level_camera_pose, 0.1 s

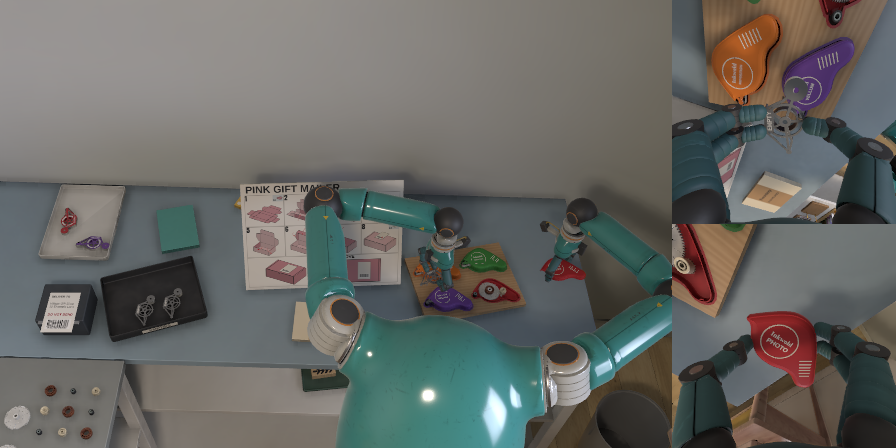R 640 1570 1095, 2 100 1, 64 -2 77, 66, tips 0 -42 145, 12 40 147, -12 43 146. L 308 1567 1054, 0 100 0, 40 0 -92, 35, tips 0 27 129, 12 -25 131, -12 -25 131. Base. Camera 1652, 2 79 62, 100 -3 0
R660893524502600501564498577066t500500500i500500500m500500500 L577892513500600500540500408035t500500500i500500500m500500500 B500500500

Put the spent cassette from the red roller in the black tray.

R660893524502600501564498577051t500512499i500490499m500491499 L561892513499600500548500412020t500497499i500503499m500502499
